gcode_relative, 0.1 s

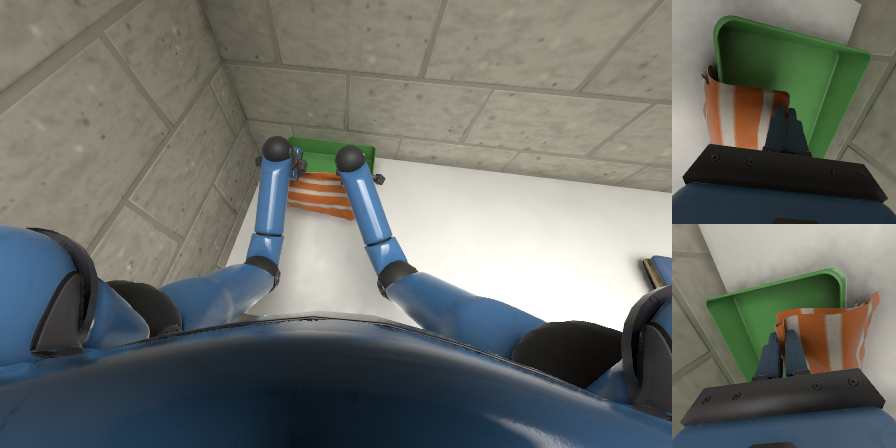R 619 -6 115, 47 -6 -88, -88 11 -47, 11. L 635 183 115, 47 -5 -88, 88 -10 47, 4. Base. Head 5 62. Camera 94 6 759, 47 4 -88, 9 -100 0

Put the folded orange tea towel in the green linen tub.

T1 G91 G1 X8.3 Y-1.2 Z-4.6 A0.0 B0.0 C0.0 S5.7
T2 G91 G1 X8.5 Y-1.0 Z-4.8 A0.0 B0.0 C0.0 S0.0
